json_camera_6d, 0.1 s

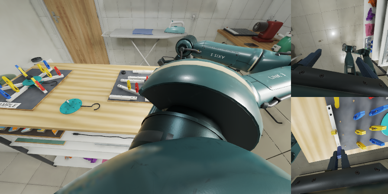R 147 -39 546, -1 70 71, 7 -71 70, 11. L -374 389 23, 0 71 71, 43 -64 64, 110. Base. Head -65 45. Camera 457, 0 -71 -70
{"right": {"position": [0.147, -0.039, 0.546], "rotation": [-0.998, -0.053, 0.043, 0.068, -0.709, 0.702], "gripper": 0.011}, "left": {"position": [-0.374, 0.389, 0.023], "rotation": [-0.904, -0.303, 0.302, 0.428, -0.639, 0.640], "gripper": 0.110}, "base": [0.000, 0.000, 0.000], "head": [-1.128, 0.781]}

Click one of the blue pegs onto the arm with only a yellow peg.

{"right": {"position": [0.146, -0.036, 0.546], "rotation": [-0.997, -0.057, 0.044, 0.072, -0.709, 0.702], "gripper": 0.000}, "left": {"position": [-0.374, 0.389, 0.023], "rotation": [-0.904, -0.303, 0.302, 0.428, -0.638, 0.640], "gripper": 0.110}, "base": [0.000, 0.000, 0.000], "head": [-1.128, 0.781]}
